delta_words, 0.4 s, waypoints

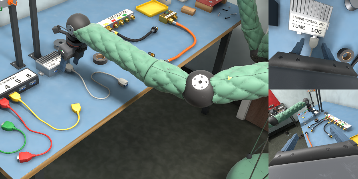R 369 664 1589, -80 30 -53, -53 8 84, 110. L -184 900 1222, -20 97 16, 64 0 77, 60. Camera 941, 5 63 77, 100 -9 0

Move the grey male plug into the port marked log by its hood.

R right 1 near 1 tipaway 0 L right 28 up 81 near 22 tipaway 0
